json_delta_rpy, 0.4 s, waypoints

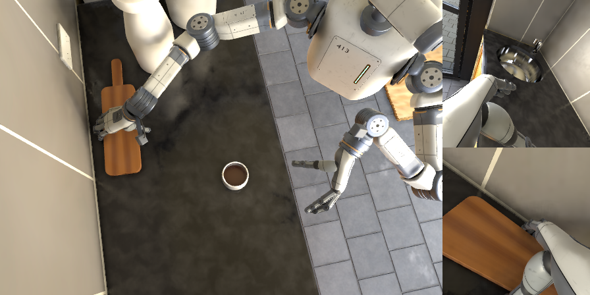R 566 -474 2, 0 1 -100, 66 -75 -1, 96, tips 15 -30 113, 21 122 114, 4 126 113, -13 123 111, -29 119 90. L 454 69 217, 62 -63 -47, -66 -74 13, 96, tips 15 12 123, 21 -106 124, 4 -106 125, -13 -107 122, -28 -104 102. Camera 698 -15 1109, -23 -15 -96, -55 83 0

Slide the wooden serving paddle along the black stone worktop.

{"right": {"position": {"x": -0.9, "y": 0.8, "z": 5.9}, "rotation": {"roll": 1.0, "pitch": 0.9, "yaw": 0.1}, "thumb": {"thumb_x": 0.0, "thumb_y": 3.3, "thumb_z": 1.9}, "index": {"index_x": 0.0, "index_y": -1.4, "index_z": 0.7}, "middle": {"middle_x": 0.4, "middle_y": -8.9, "middle_z": 5.8}, "ring": {"ring_x": 0.0, "ring_y": -7.5, "ring_z": 6.1}, "little": {"little_x": 0.5, "little_y": -5.7, "little_z": 5.7}}, "left": {"position": {"x": 0.7, "y": -0.9, "z": -0.2}}}
